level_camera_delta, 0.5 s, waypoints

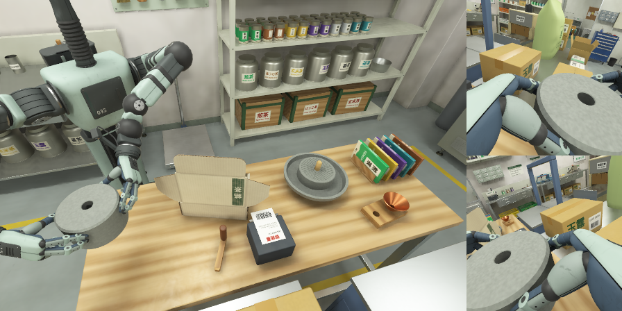R -365 483 275, 50 47 73, 81 4 -58, 81, tips 11 -19 100, 20 89 104, 6 87 106, -9 34 55. L -307 487 356, -50 51 -70, -82 -2 57, 81, tips 10 21 99, 20 -90 104, 6 -88 106, -8 -34 55. Base. Camera 747, 0 68 73, 100 0 0

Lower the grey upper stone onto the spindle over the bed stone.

R542400549500499500499t523539505i505472504m500497501r500500500 L521396521498504503500t530459505i503530505m501508501r500500500
